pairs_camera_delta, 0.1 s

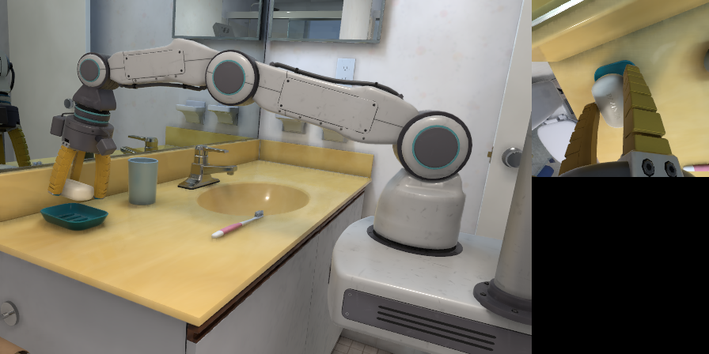R -385 26 793, -31 92 24, 46 -8 88, 68. Camera 1022, 9 -98 -20

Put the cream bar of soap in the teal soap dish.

position x=+0 y=+9 z=+1 rotation rx=-0.1 ry=+0.0 rz=+0.0 grip=-18
